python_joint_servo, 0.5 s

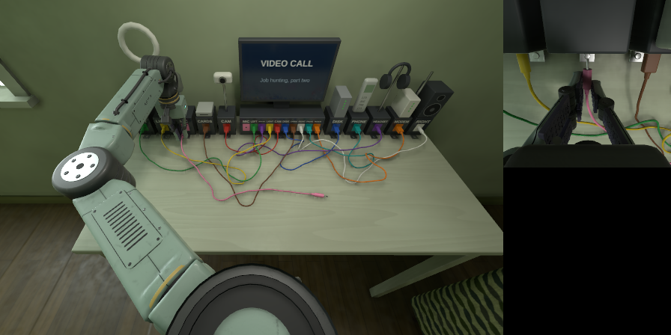R joints -55 89 84 63 -86 -92 -8, 837 257 51, 6 0 -100, 0 -100 0, 11. Torso joints 606. Base. Head 0 50. Camera 233 0 572, 65 0 -76, 0 -100 0
arm.servo_j([-0.956, 1.559, 1.459, 1.101, -1.506, -1.604, -0.139])
arm.gripper.move(0.011)
torso.move(0.606)
base.move(0.000, 0.000, 0.000)
head.move(0.002, 0.868)

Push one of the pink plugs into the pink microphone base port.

arm.servo_j([-0.920, 1.565, 1.459, 1.050, -1.497, -1.606, -0.142])
arm.gripper.move(0.006)
